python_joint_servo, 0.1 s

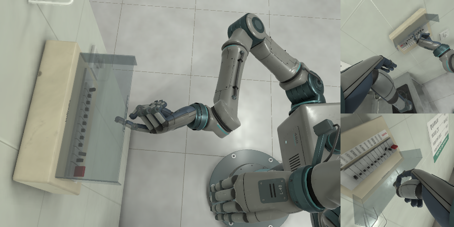R joints 125 32 91 101 -11 81 143, 603 -67 1507, 69 -59 42, 59 80 14, 0, tips 33 78 94, 27 109 116, 5 29 74, -8 26 69, -19 29 64. L joints 165 7 57 23 65 153 129, 403 153 1573, 0 0 -100, -100 0 0, 93, tips 15 10 122, 21 -103 119, 4 -105 123, -13 -106 119, -28 -102 98. Torso joints 832. Camera 546 214 2183, -2 -34 -94, -100 5 1
right.servo_j([2.184, 0.563, 1.585, 1.759, -0.195, 1.412, 2.498])
right.gripper.move(0.000)
right.move_thumb(0.033, 0.078, 0.094)
right.move_index(0.027, 0.109, 0.116)
right.move_middle(0.005, 0.029, 0.074)
right.move_ring(-0.008, 0.026, 0.069)
right.move_little(-0.019, 0.029, 0.064)
left.servo_j([2.884, 0.119, 0.989, 0.402, 1.135, 2.679, 2.251])
left.gripper.move(0.093)
left.move_thumb(0.015, 0.010, 0.122)
left.move_index(0.021, -0.103, 0.119)
left.move_middle(0.004, -0.105, 0.123)
left.move_ring(-0.013, -0.106, 0.119)
left.move_little(-0.028, -0.102, 0.098)
torso.move(0.832)

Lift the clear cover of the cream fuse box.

right.servo_j([2.139, 0.488, 1.555, 1.707, -0.239, 1.438, 2.539])
right.move_thumb(0.033, 0.078, 0.095)
right.move_index(0.028, 0.110, 0.116)
right.move_ring(-0.008, 0.026, 0.068)
right.move_little(-0.019, 0.029, 0.065)
left.servo_j([2.882, 0.117, 0.989, 0.399, 1.135, 2.678, 2.250])
